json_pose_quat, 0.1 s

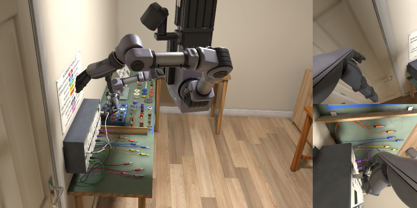R 417 -464 1041, 74 66 -7, -36 31 -88, 0, tips 14 40 107, 22 54 108, 5 45 63, -12 43 56, -28 40 51. L 500 368 1619, 13 -18 -98, -98 15 -15, 96, tips 15 12 123, 26 -105 124, 5 -106 125, -16 -106 122, -40 -102 103. Base. Camera 542 1415 2103, -23 -86 -47, -97 23 4
{"right": {"position": [0.417, -0.464, 1.041], "rotation": [0.670, -0.576, 0.453, -0.119], "gripper": 0.000, "thumb": [0.014, 0.040, 0.107], "index": [0.022, 0.054, 0.108], "middle": [0.005, 0.045, 0.063], "ring": [-0.012, 0.043, 0.056], "little": [-0.028, 0.040, 0.051]}, "left": {"position": [0.500, 0.368, 1.619], "rotation": [0.008, 0.642, -0.758, 0.109], "gripper": 0.096, "thumb": [0.015, 0.012, 0.123], "index": [0.026, -0.105, 0.124], "middle": [0.005, -0.106, 0.125], "ring": [-0.016, -0.106, 0.122], "little": [-0.040, -0.102, 0.103]}, "base": [0.000, 0.000, 0.000]}

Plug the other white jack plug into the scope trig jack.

{"right": {"position": [0.426, -0.466, 1.042], "rotation": [0.670, -0.575, 0.453, -0.125], "thumb": [0.017, 0.049, 0.103], "index": [0.020, 0.041, 0.103], "little": [-0.027, 0.040, 0.051]}, "left": {"position": [0.503, 0.367, 1.621], "rotation": [0.007, 0.642, -0.758, 0.111]}, "base": [0.000, 0.000, 0.001]}
